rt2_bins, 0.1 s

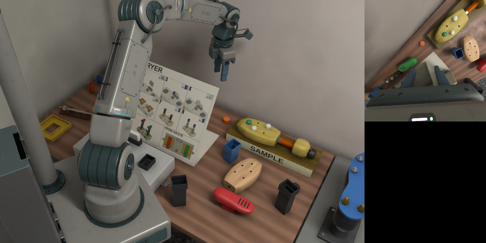R 585 280 263, -1 0 -100, -18 -98 1, 48. Base. Camera -78 -620 1059, 36 64 -68, 87 -49 1

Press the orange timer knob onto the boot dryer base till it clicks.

0 136 128 112 128 128 143 144 128 128 128
